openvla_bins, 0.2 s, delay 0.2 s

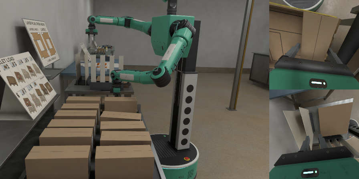R -415 -459 2079, -5 97 25, 99 2 12, 33. L -135 98 1569, -5 97 25, 10 26 -96, 99. Base. Camera 1267, 4 -97 -26

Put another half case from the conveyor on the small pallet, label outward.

128 128 128 128 128 128 76 126 95 115 128 128 128 230 128 128 128
